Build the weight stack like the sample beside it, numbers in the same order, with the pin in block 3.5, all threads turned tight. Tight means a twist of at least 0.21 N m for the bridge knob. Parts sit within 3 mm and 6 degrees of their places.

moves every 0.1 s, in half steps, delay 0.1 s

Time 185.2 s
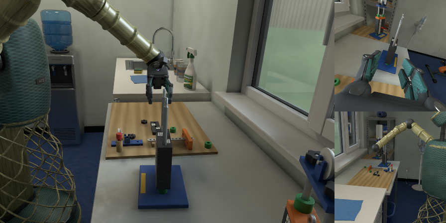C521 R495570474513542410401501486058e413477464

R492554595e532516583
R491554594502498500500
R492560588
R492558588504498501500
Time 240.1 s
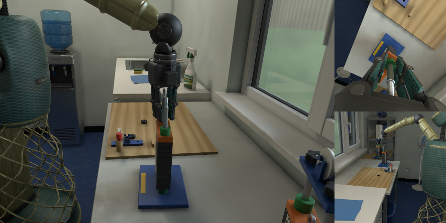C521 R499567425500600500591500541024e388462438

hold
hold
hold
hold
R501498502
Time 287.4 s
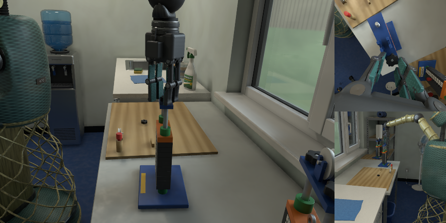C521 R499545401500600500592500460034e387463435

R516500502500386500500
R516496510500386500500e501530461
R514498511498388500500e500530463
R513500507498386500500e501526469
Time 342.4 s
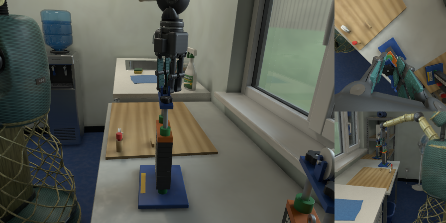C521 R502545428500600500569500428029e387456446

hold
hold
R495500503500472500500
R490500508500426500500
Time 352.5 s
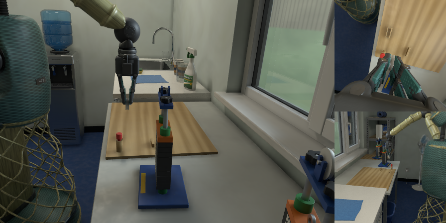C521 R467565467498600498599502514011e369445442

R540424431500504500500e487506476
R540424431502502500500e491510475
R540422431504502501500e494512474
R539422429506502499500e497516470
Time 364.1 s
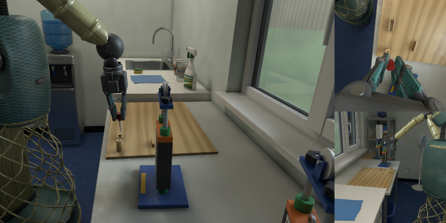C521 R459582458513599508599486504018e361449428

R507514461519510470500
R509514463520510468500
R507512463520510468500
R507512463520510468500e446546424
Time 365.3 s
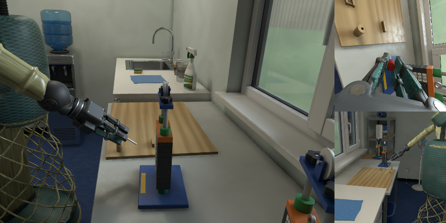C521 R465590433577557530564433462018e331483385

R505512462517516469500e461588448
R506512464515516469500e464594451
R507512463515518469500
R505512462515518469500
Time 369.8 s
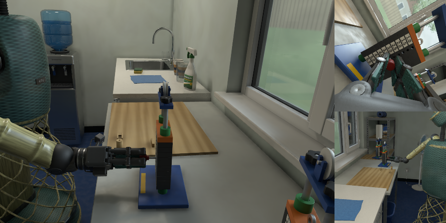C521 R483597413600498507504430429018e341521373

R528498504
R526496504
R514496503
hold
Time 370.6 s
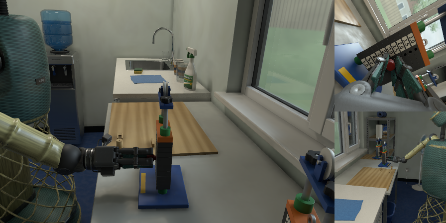C521 R488597414600498507504429430023e345521374

R500500502
R496500501
R480498499
R457498498
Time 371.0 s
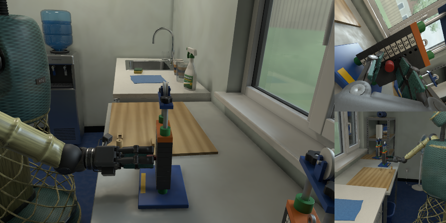C521 R488597414600498507504429430044e344521374

R433490497
R421480496e408504479
R425460495
R439446498
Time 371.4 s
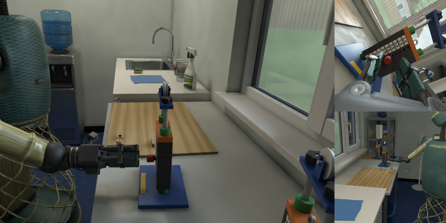C521 R473594412600498507504429430044e325522369

R457450500
R471464500
R487482501
R496494501
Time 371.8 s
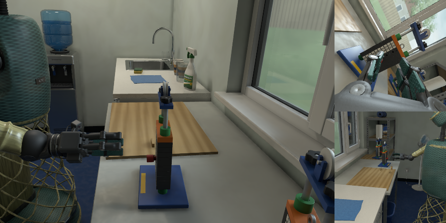C521 R465585412600498507504429430044e312524368

hold
hold
hold
hold
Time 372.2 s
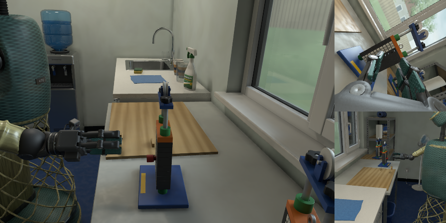C521 R465585412600498507504429430044e312524368

hold
hold
hold
hold
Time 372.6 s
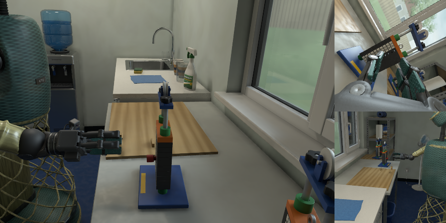C521 R465585412600498507504429430044e312524368

done
